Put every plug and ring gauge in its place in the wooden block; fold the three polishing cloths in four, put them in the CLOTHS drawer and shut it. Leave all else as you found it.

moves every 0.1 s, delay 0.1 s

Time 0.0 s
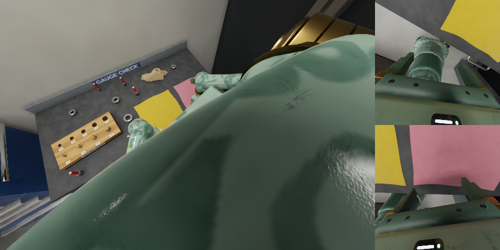C569 R520677352500600501569499572110e577588322 L456667285499600500569501573110e450608214 E453569

hold
E510496
E534486
E567473
E599460
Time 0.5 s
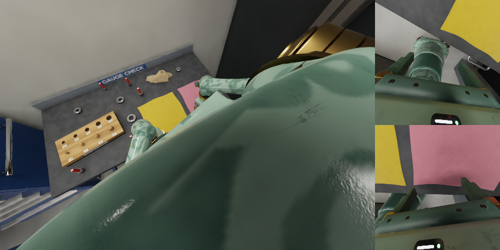C566 R535678348501600501578499563110e587589311 L463667289499600500577501564110e448609219 E460566

E620452
E624450
E611455
E584466
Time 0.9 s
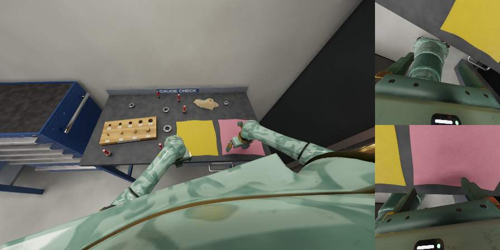C554 R587682313501600500599499517110e614593255 L496671297499600500598501517110e448613244 E490554

E549480
hold
hold
hold
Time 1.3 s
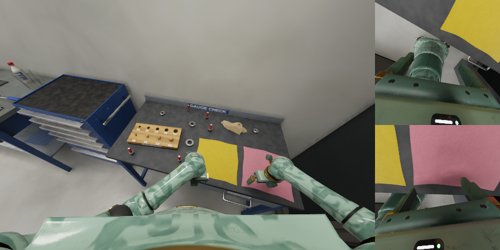C550 R599683296501600500600499500110e617594235 L507673296499600500600501501110e451615252 E500550

hold
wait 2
R500493501500501500500 L495491506500501500500
R501486502500502500500 L490482514500502500500
R501481504500503500500 L485477521500504500500
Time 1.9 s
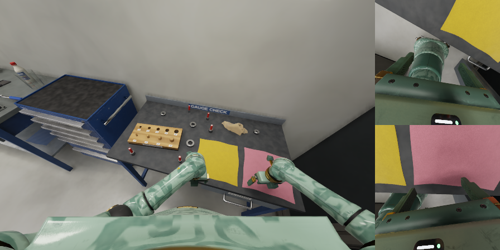C550 R600681296501600500600499499110e618593234 L506670298500600500600500499110e450614253 E500550

R502479506500504500500 L481474525500505500500
R503479508500504500500 L479476527500504500500
R503479509500504500500 L478482528500504501500
R503482509499504500500 L477488528500504501500
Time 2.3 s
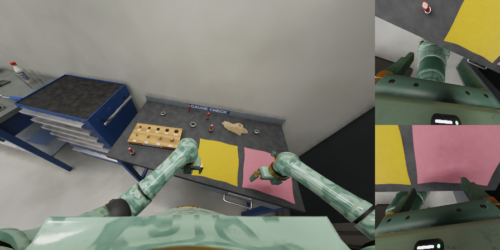C550 R601672299501600501600499493110e621589236 L497660309500600500600500493110e448613258 E500550

R504484510499504500500 L477492528500504500500
R504485511500504500500 L476493529500504500500
R504487511500504500500 L474494530500504500500
R505488513500504500500 L474495530500504500500e484489521
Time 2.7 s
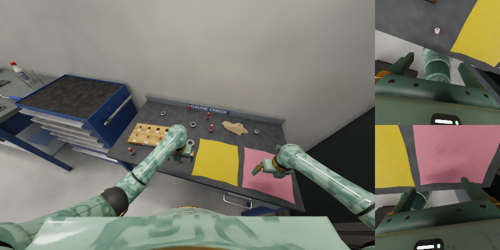C550 R602665304501600500599499487110e622587239 L487656322500600500599500486110e443610266 E500550

R507489515500505500500 L472495530500504500500
R507490517500504500500 L472496530500504500500
R507491519500504500500 L471497532501504500500
R508493520500505500500 L470497532501504500500
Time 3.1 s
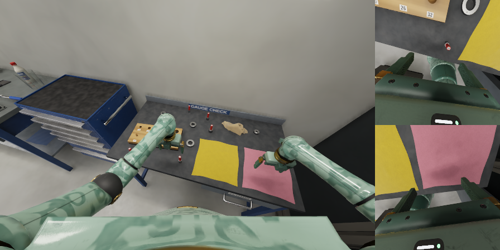C550 R605661310501600500598499481110e622587242 L476654334500600500598500481110e438606274 E500550

R509494520500504500500 L470497531500504500500
R507495516500503500500 L475498525500503500500
R505497511 L483499517501502500500
R502498505501501500500 L492500508
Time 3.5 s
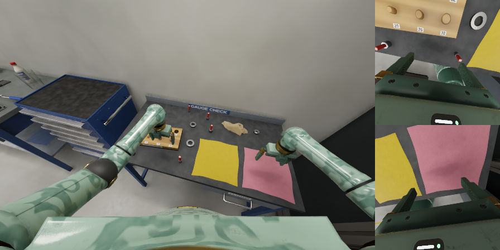C550 R609658318501600499597499474110e620588249 L463653348500600500597500475110e433598282 E500550

R501499501 L498499502
hold
hold
hold
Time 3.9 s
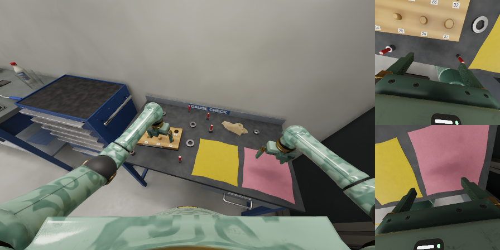C550 R609658320500600500596500474110e620588250 L462653350500600500597500474110e433598283 E500550

hold
hold
Re501505500 Le499505501
Re502506499 Le499508501
R500499499e504505500 L500499500e499509501
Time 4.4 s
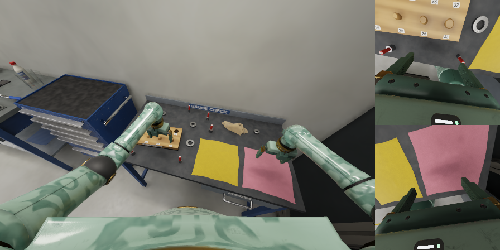C550 R609656319501600500596500474110e620588249 L462651349500600500597500474110e433598283 E500550

Re504505500 Le499509502
Re504506501 Le500511502
Re505506501 Le500512502
R500499500e506507501 Le500514502
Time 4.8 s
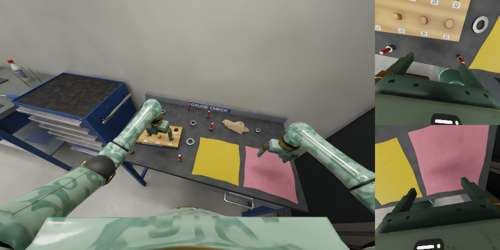C550 R609652319501600500597499474110e621585248 L462647349500600501597500474110e432597283 E500550

Re506508501 L500499500e500515503
Re506508501 Le500516504
R500499500e507509502 Le500516504
Re507509502 Le500517505
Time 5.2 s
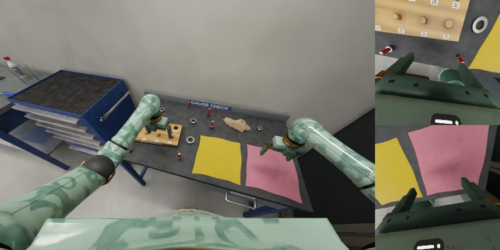C550 R609644318501600500597499474110e625581248 L462639348500600501597500474110e432597283 E500550

Re507509502 Le500517506
Re507508502 Le500517506
Re507508502 Le500517507
Re507508503 Le499516508
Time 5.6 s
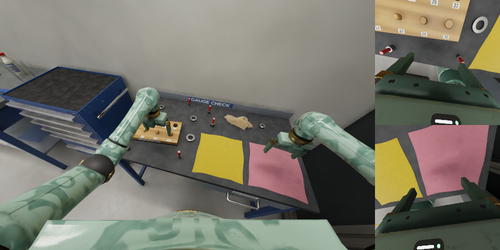C550 R609635316501600501596499474110e628576247 L462630346500600501597500474110e432596284 E500550

Re507508503 Le496514509
R501499500e506508503 L500499500e492511511
Re506507503 Le487508512
Re506507503 L499500500e484506514
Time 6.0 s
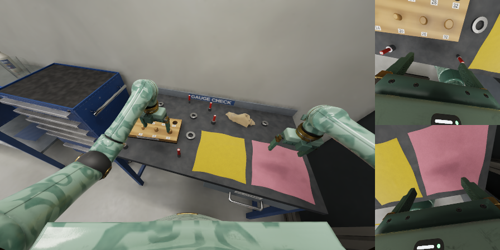C550 R609625314501600500597500474110e631570245 L462620345500600501597500474110e428593286 E500550

Re506507503 Le482503515
Re505507503 Le481501515
Re505507503 Le483501514
R500500499e505507503 L499500499e485501514
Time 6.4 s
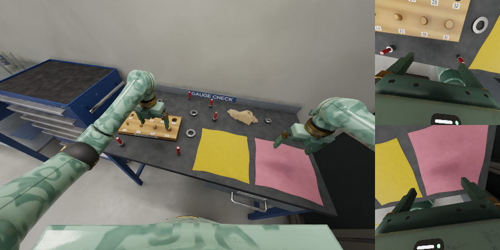C550 R609616312501600501596500474110e634564244 L462611342500600501597500474110e420585290 E500550

Re505507503 Le486501514
Re504507503 Le487500514
Re504507503 Le488500513
Re504507503 L500500500499500500500e490500513
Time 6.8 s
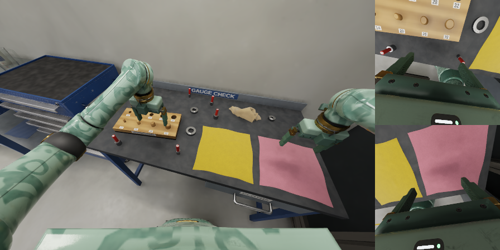C550 R609607309501600501596500474110e636558242 L462602339500600501597500474110e414576293 E500550

Re503507503 Le491501512
R501500500e503506503 Le493501510
Re502505503 Le494501507
R500501499e501504502 L500500499500500500500e495500506
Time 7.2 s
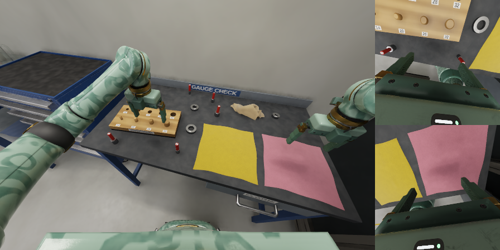C550 R609600307501600500596500474110e637553240 L462595337500600500597500474110e411569294 E500550

R500501499e501503502 Le496500505
R500501499499500499500
Re500503502 Le498501503
hold
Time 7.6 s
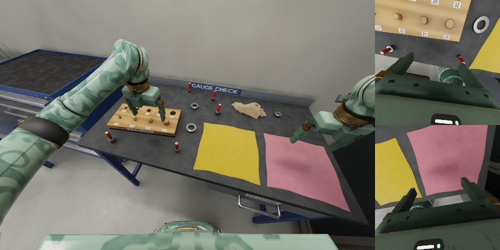C550 R609596305501600500596499474110e637550240 L462591335500600501597500474110e409565295 E500550

hold
L499500500
hold
hold
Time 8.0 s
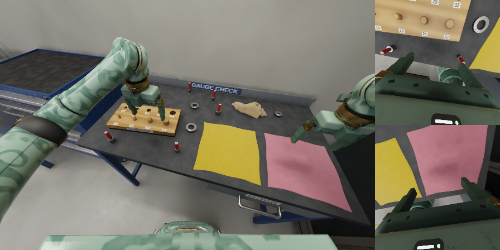C550 R609596305501600500596499474110e638550239 L462591335500600500597500474110e409565295 E500550

hold
B502501496
B506505484
B512509469
R499500501 B517512456
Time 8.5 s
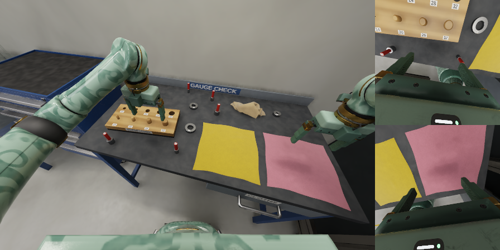C550 R609596305501600500596499474110e637550240 L462591335500600500597500474110e409565296 E500550

B520515448
B522516446
B521515449
B517512457
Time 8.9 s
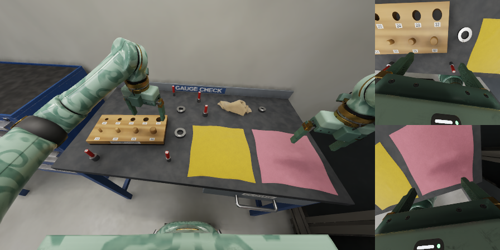C550 R609596305501600500596499474110e637550240 L462591335500600500597500474110e409565295 E500550

B511508470
B505504486
hold
hold
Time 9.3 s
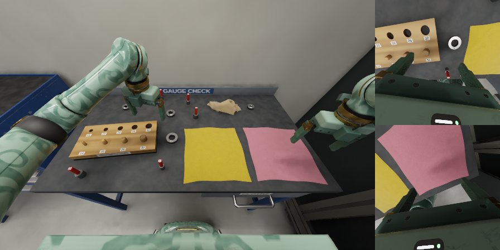C550 R609596305501600500596499474110e637550239 L462591335500600500597500474110e409565295 E500550

hold
hold
hold
hold
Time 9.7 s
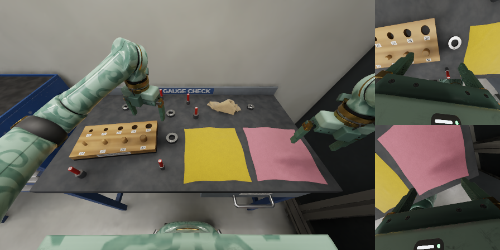C550 R609596305501600500596499474110e637550240 L462591335500600500597500474110e409565295 E500550

L510507500500499500496e506502502
L520516501500499500490e513505504
L527524502500499500500e517508504
L528530502500498500493e519510503
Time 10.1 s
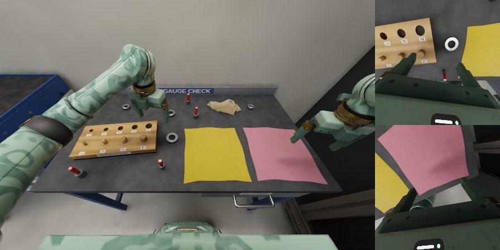C550 R609596305501600500596499474110e637550239 L469597336499600500597501476100e414567297 E500550

L525534502500498499500e519518499
L521536501501498499489e520526494
L516539500501497499500e519530490
L512539500501497500496e517529488
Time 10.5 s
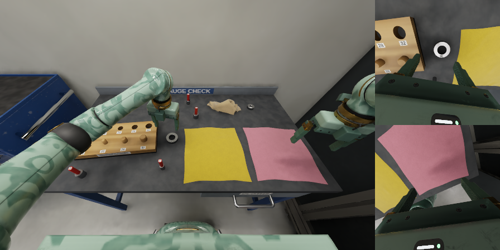C550 R609596305501600500596499474110e637550239 L479613336500600500598500479082e423577295 E500550

L508533500501498500500
L504523500
L501512500
hold
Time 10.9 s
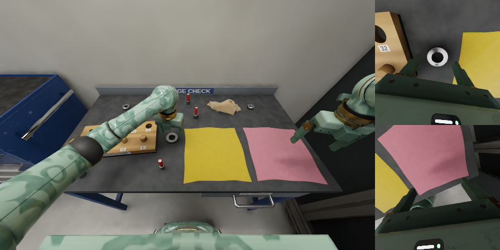C550 R609596305501600500596499474110e637550240 L481624337500600500598500481078e427584291 E500550

hold
L500504499500499500500
L500509499500499500497
L500513500
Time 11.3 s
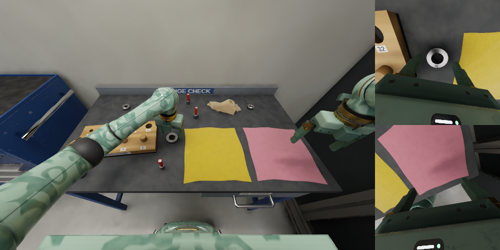C550 R609596305501600500596499474110e637550240 L481626337500600500598500482078e427584291 E500550

L500515500
L499512500
L499509499
hold
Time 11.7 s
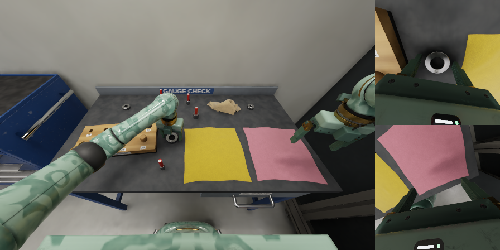C550 R609596305501600500596499474110e637550239 L481632337500600500598500482075e428587289 E500550

hold
hold
hold
L500500500500500500460
L500500500500500500460
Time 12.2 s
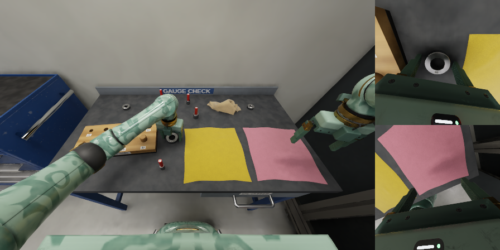C550 R609596305501600500596499474110e637550240 L481632337500600500598500482074e428588289 E500550

L500499500500500500460
L500499500500500500490
L500499500500500500490
L500499499500500500490
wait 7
L500498500
hold
hold
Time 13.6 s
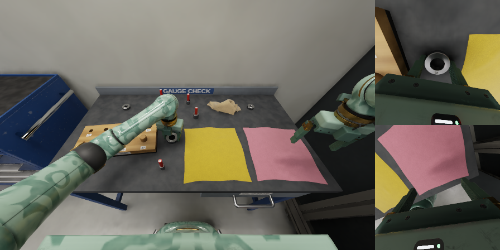C550 R609596305501600500596499474110e637550239 L481632337500600500598500482057e428587289 E500550

hold
L499486499
L499472499
L498465500
L496462500e493480511
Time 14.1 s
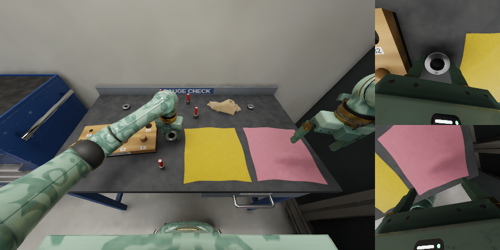C550 R609596305501600500596499474110e637550239 L481626336500600500598500482057e426585291 E500550

L485465499500497500500
L473471499500494500500
L463480499499493500500
L457489500499493500500
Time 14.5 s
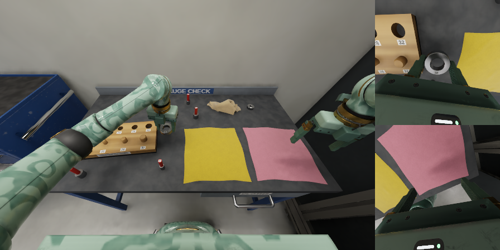C550 R609596305501600500596499474110e637550240 L472611336500600501599500488057e415575294 E500550

L455495500499494500500e468497487
L458498500499494500500e472501486
L466499500500495501500
L476499500500497501500
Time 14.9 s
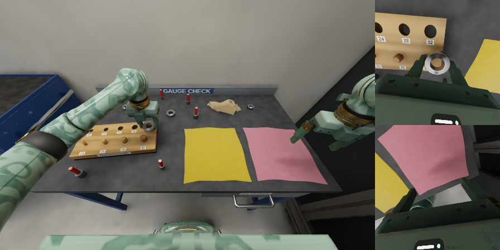C550 R609596305501600500596499474110e638550239 L454609337501600500600499497057e403574288 E500550

L488499500
hold
hold
hold
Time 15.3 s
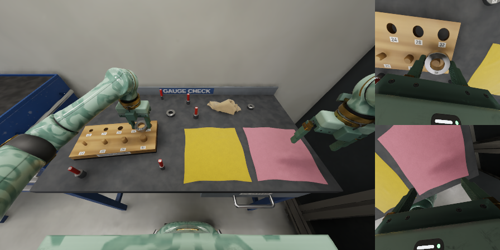C550 R609596305501600500596499474110e638550239 L449609337500600500600500499057e401573287 E500550

L500501494
L500503488
L500507485
L500510485
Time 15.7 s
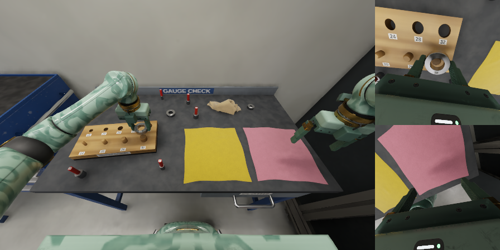C550 R609596305501600500596499474110e638550239 L449611333500600500600500499057e399574285 E500550

L500510489
L499508494
L500504497
L500501499
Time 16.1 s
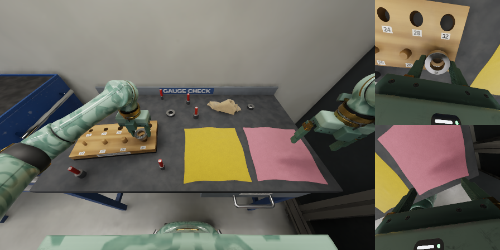C550 R609596305501600500596499474110e638550239 L449615329500600500600500499057e398577283 E500550

hold
hold
L500501499
L500503499e503506497
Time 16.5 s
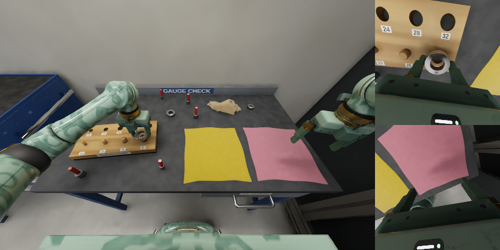C550 R609596305501600500596499474110e638550239 L449615329500600500600500499057e398577282 E500550

L500505500
L500507500
L500508499
L500507500
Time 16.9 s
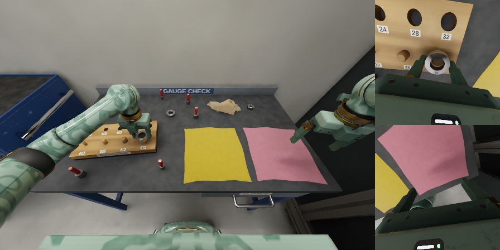C550 R609596305501600500596499474110e637550239 L449619330500600500600500499057e399580281 E500550

L500507499
L500507499
L500505499
L500503499
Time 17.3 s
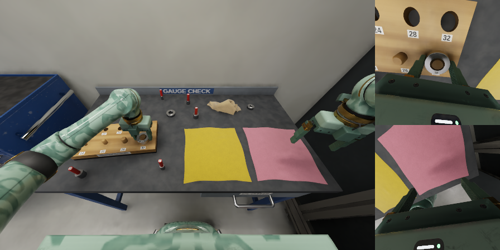C550 R609596305501600500596499474110e637550239 L449622330500600500600500499057e400583280 E500550

L500501499
hold
hold
L500500499500500500515
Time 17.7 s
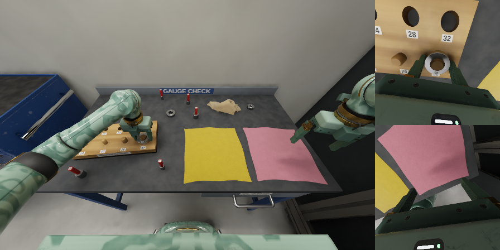C550 R609596305501600500596499474110e637550239 L449623330500600500600500499057e400583279 E500550

hold
hold
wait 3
L500493500
L500486500
